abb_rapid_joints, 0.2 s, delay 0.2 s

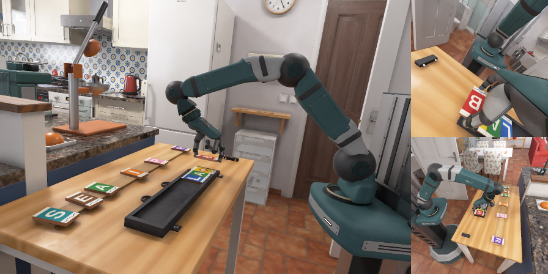R joints 7 35 77 105 -167, 503 -78 55, -4 -13 -99, -95 30 0, 49, tips 15 2 125, 15 87 125, 6 45 63. Torso joints 480. Camera 512 761 308, 1 -98 -22, -99 -3 10
MoveAbsJ [7.1,35.0,77.4,105.1,-166.7], vmax, fine, tool0;
g_MoveTo 48.7;
Set_thumb [15.0,2.2,124.5];
Set_index [15.1,87.2,125.4];
Set_middle [6.3,44.6,63.1];
Set_torso [480.0];

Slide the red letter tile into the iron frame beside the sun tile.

MoveAbsJ [7.1,36.0,78.4,103.4,-167.3], vmax, fine, tool0;
g_MoveTo 33.1;
Set_thumb [15.4,12.5,125.5];
Set_index [15.7,76.5,125.5];
Set_middle [6.3,44.7,63.1];
